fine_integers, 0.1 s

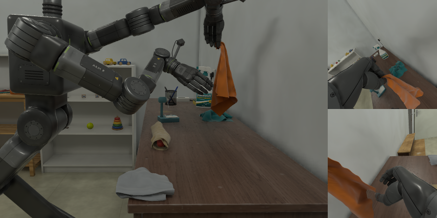R 583 45 1010, 80 15 -57, 18 -98 0, 35, tips 15 22 124, 21 72 125, 4 72 125, -13 72 122, -28 74 109. L 635 111 1174, 12 19 -97, -18 -96 -21, 0, tips 14 -42 124, 17 -53 126, 3 -47 124, -13 -47 122, -27 -49 110. Base. Camera 374 -993 1108, 4 98 -18, 100 -3 1
58331,4463,101036,-27045,-2470,-14058,3474,1528,2182,12418,2122,7154,12518,396,7159,12525,-1277,7197,12184,-2764,7379,10931,63477,11079,117439,-29200,2783,-1531,0,1432,-4186,12415,1743,-5292,12613,341,-4714,12436,-1255,-4663,12181,-2714,-4918,10956,0,0,0

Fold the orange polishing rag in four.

59874,4781,100701,-27009,-2318,-14069,3462,1522,2192,12418,2118,7137,12515,399,7214,12532,-1275,7214,12187,-2751,7404,10887,63449,11094,117462,-29198,2774,-1538,0,1754,-6200,11533,1926,-3674,12000,433,-4432,12262,-1255,-4657,12181,-2750,-4962,10954,1,3,0
